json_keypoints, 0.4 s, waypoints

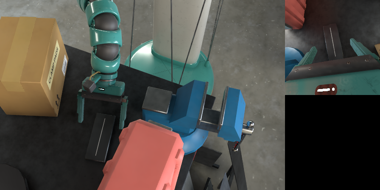R 737 28 54, 63 14 -77, 22 -98 0, 110. Camera 1091 314 973, -45 -20 -87, -39 92 -1
{"arm": {"points": [661.7, 11.1, 145.6, 722.4, 91.3, 53.5, 751.2, -35.1, 53.6]}}

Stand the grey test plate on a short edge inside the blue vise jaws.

{"arm": {"points": [661.9, 11.7, 143.4, 722.6, 91.9, 51.3, 751.3, -34.5, 51.4]}}
